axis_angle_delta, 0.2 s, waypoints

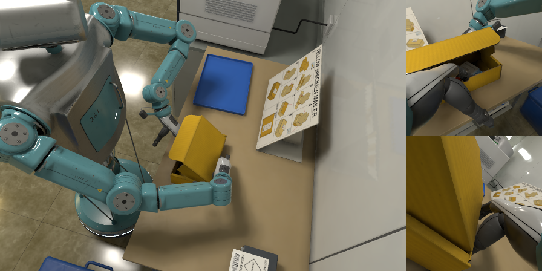R 553 0 876, -6 20 -98, 7 98 19, 89, tips 15 -5 125, 21 99 125, 4 99 125. L 347 28 908, -9 -48 -88, -100 4 8, 96, tips 15 12 123, 22 -106 124, 4 -106 126. Base. Camera 546 -470 1843, -8 54 -84, 96 26 7

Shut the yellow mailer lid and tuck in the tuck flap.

right position: 0.0 0.0 0.0; gripper: 8.8; thumb: 0.0 0.0 0.0; index: 0.0 -0.1 0.0; middle: 0.0 0.0 0.0
left position: -0.1 -0.1 -1.2; rotation: 0.99 -0.14 -0.05 10.8; thumb: 0.0 -0.1 0.0; index: 0.0 0.0 0.0; middle: 0.0 0.0 0.0
base: 0.0 0.0 0.0
